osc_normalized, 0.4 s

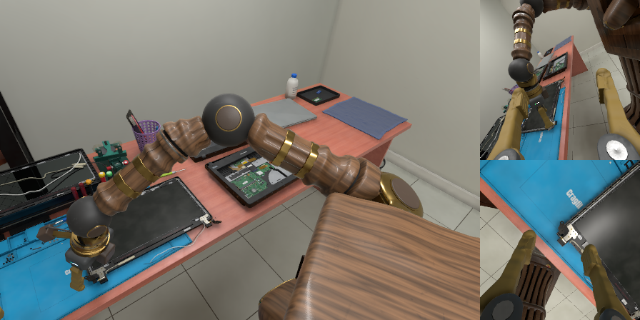R 563 21 86, 29 3 -96, 15 -99 2, 70. L 425 206 267, -24 -97 -9, -92 26 -31, 100. Camera 140 207 687, 31 -73 -61, -90 -44 6

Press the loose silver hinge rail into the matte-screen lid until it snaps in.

[-0.025, -0.005, 0.040, 0.015, -0.033, -0.002, -0.40, 0.000, 0.000, 0.000, 0.000, 0.000, 0.000, -1.00]
